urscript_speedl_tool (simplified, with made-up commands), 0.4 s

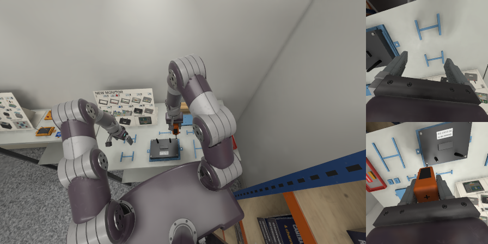R -48 706 427, 0 100 0, -100 0 -5, 46. L -383 787 374, 0 100 0, -94 0 34, 94. Base. Camera 933, 0 84 55, 100 0 0

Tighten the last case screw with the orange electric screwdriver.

right: speedl(in_tool([0.000, 0.000, 0.000, 0.00, 0.00, 0.00]), a=5)
right: rq_move(157)
left: speedl(in_tool([0.000, 0.000, 0.000, 0.00, 0.00, 0.00]), a=5)
left: rq_move(0)
set_base([0.000, 0.000, 0.000])
